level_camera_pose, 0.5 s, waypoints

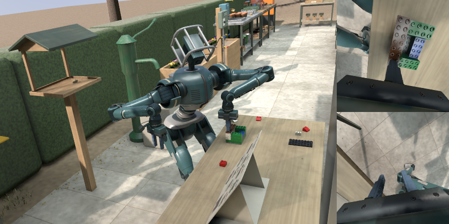R -133 780 1450, 1 100 -1, -68 1 73, 46. L 283 824 1663, 0 100 1, 89 0 -45, 0. Base. Camera 917, -4 38 93, 99 10 0
R467695613501600499432501573046 L571706666500600501589500455000 B500500500

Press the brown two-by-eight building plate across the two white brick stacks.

L571711666500600501589500455000
